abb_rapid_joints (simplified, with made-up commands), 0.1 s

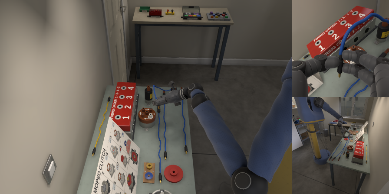R joints 58 -3 115 131 6 -66 47, 235 -839 231, 16 -78 -60, -92 11 -37, 3, tips 0 -13 156, 15 11 159, -15 13 160. Torso joints 923. Base. Camera 1105 -270 1193, -60 -44 -66, -59 81 -1
MoveAbsJ [57.8,-2.5,115.3,130.9,5.6,-65.5,47.0], v10, fine, tool0;
g_MoveTo 2.6;
Set_thumb [0.0,-12.7,155.8];
Set_index [15.2,11.3,159.2];
Set_middle [-15.2,13.5,159.9];
Set_torso [922.8];
Set_base [0.0,0.0,0.0];

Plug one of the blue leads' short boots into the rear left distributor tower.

MoveAbsJ [51.9,-4.1,117.7,127.9,-15.3,-60.4,61.9], v300, fine, tool0;
g_MoveTo 0.0;
Set_thumb [0.0,6.2,143.7];
Set_index [15.2,-6.7,147.9];
Set_middle [-15.2,-5.5,148.9];
Set_torso [921.9];
